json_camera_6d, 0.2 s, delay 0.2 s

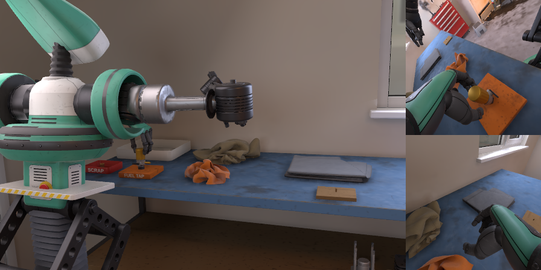R 121 -42 1448, -5 70 71, 99 -6 13, 26, tips 15 18 124, 15 75 125, 6 43 74, -10 40 66, -21 39 60. L -255 63 1568, 6 98 19, -80 -7 60, 44, tips 15 -18 124, 23 -78 125, 6 -76 125, -10 -41 64, -22 -40 58. Base. Camera 429, -4 -98 -18
{"right": {"position": [0.121, -0.042, 1.448], "rotation": [-0.138, -0.707, 0.694, 0.989, -0.062, 0.133], "gripper": 0.026, "thumb": [0.015, 0.018, 0.124], "index": [0.015, 0.075, 0.125], "middle": [0.006, 0.043, 0.074], "ring": [-0.010, 0.040, 0.066], "little": [-0.021, 0.039, 0.060]}, "left": {"position": [-0.255, 0.063, 1.568], "rotation": [-0.603, 0.182, -0.777, -0.796, -0.070, 0.601], "gripper": 0.044, "thumb": [0.015, -0.018, 0.124], "index": [0.023, -0.078, 0.125], "middle": [0.006, -0.076, 0.125], "ring": [-0.010, -0.041, 0.064], "little": [-0.022, -0.040, 0.058]}, "base": [0.000, 0.000, 0.000]}

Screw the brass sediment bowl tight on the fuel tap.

{"right": {"position": [0.121, -0.042, 1.448], "rotation": [-0.137, -0.707, 0.694, 0.989, -0.062, 0.132], "gripper": 0.026, "thumb": [0.015, 0.018, 0.124], "index": [0.015, 0.075, 0.125], "middle": [0.006, 0.043, 0.075], "ring": [-0.010, 0.040, 0.066], "little": [-0.021, 0.039, 0.060]}, "left": {"position": [-0.254, 0.063, 1.565], "rotation": [0.037, 0.179, -0.983, -0.997, 0.071, -0.024], "gripper": 0.043, "thumb": [0.015, -0.018, 0.124], "index": [0.023, -0.075, 0.125], "middle": [0.006, -0.075, 0.125], "ring": [-0.010, -0.040, 0.065], "little": [-0.021, -0.039, 0.059]}, "base": [0.000, 0.000, 0.000]}
